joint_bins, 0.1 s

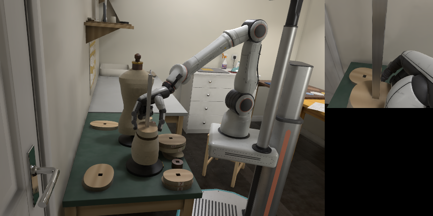R joints -28 -7 135 59 18 -35, 463 338 198, -11 51 -85, 98 21 0, 55, tips 22 14 177, 22 118 178, 9 64 89, -14 61 79, -31 59 72. Torso joints 445. Base. Camera 232 1267 608, 17 -93 -32, -97 -21 8

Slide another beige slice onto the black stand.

128 130 129 136 127 121 74 128 128 128 128 128 128 128 128 128 128 128 128 128 128 128 128 128 128 128
